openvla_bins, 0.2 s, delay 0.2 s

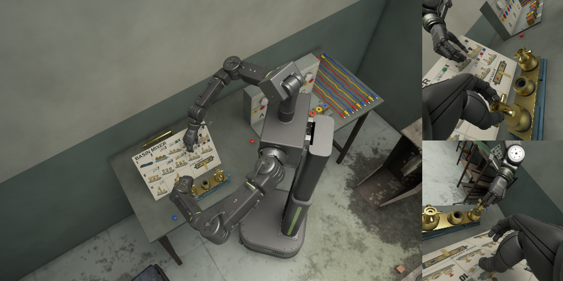R -89 31 1721, 9 51 85, -46 78 -42, 39, tips 13 13 105, 20 65 105, 5 65 105, -8 34 55, -18 33 50. L -108 233 1682, 6 44 90, -17 89 -42, 19, tips 13 -22 104, 21 -53 105, 6 -54 105, -8 -36 47, -19 -35 42. Base. Camera 1692, -8 -52 -85

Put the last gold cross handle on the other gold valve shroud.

128 128 128 128 128 128 124 128 128 128 128 128 128 128 128 128 128 128 128 128 128 128 128 127 130 128 124 126 11 128 128 128 128 128 128 128 128 128 128 128 128 128 128 128 128 128 128
